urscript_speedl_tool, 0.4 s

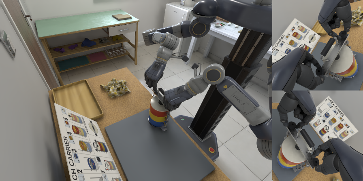R 106 498 545, 0 100 0, -61 0 -79, 3, tips 1 32 125, 28 55 126, 6 45 71, -10 41 64, -21 40 57. L 165 500 419, 0 100 0, 100 0 -4, 11, tips 16 -26 124, 16 -59 126, 6 -45 63, -10 -43 56, -22 -42 51. Base. Camera 707, 1 69 72, 100 -2 0

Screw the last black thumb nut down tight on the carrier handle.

speedl(in_tool([0.000, 0.000, 0.000, 0.00, 0.00, 0.00]), a=5) # right
rq_move(255) # right
set_thumb([0.012, -0.003, -0.003]) # right
set_index([-0.010, 0.006, -0.002]) # right
set_middle([0.000, 0.000, 0.000]) # right
set_ring([0.000, 0.000, 0.000]) # right
set_little([0.000, 0.000, 0.000]) # right
speedl(in_tool([-0.001, 0.000, 0.001, 0.00, 0.00, 0.00]), a=5) # left
rq_move(255) # left
set_thumb([0.000, 0.000, 0.000]) # left
set_index([0.000, 0.000, 0.000]) # left
set_middle([0.000, 0.000, 0.000]) # left
set_ring([0.000, 0.000, 0.000]) # left
set_little([0.000, 0.000, 0.000]) # left
set_base([0.000, 0.000, 0.000])
